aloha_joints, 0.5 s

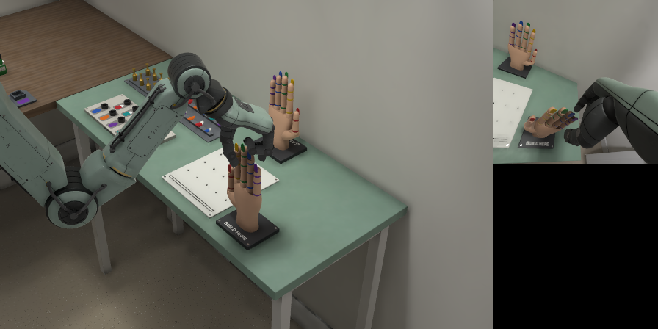R joints 5 19 119 -1 -101 1, 626 -29 225, 0 0 -100, 99 -10 0, 26, tips 19 25 149, 20 88 150, 8 53 92, -13 49 80. Torso joints 650. Base. Camera 159 -1067 1066, 33 73 -60, 91 -41 0
[0.082, 0.325, 2.081, -0.016, -1.760, 0.011, 0.23, 0.019, 0.025, 0.149, 0.020, 0.088, 0.150, 0.008, 0.053, 0.092, -0.013, 0.049, 0.080, 0.650, 0.000, 0.000, 0.000]

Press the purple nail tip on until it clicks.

[0.081, 0.344, 2.087, -0.016, -1.789, 0.010, 0.23, 0.019, 0.024, 0.149, 0.019, 0.087, 0.150, 0.007, 0.053, 0.091, -0.013, 0.049, 0.079, 0.650, 0.000, 0.000, 0.000]
